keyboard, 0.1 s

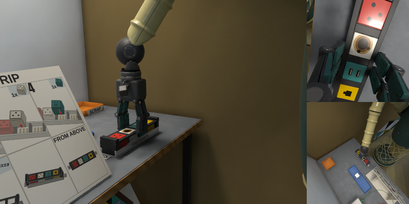R -71 275 831, 0 100 0, -86 0 51, 57. Camera 1114, 0 24 97, 100 2 0

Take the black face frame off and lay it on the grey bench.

> r4 x10
